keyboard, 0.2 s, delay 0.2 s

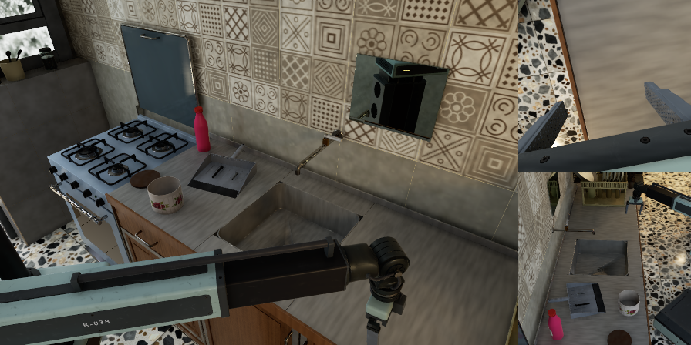R 274 826 517, 11 99 3, 56 -8 83, 110. Camera 1816, -2 57 82, 100 4 0

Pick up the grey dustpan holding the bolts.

> a5 r4 w56 i3 e6 l3
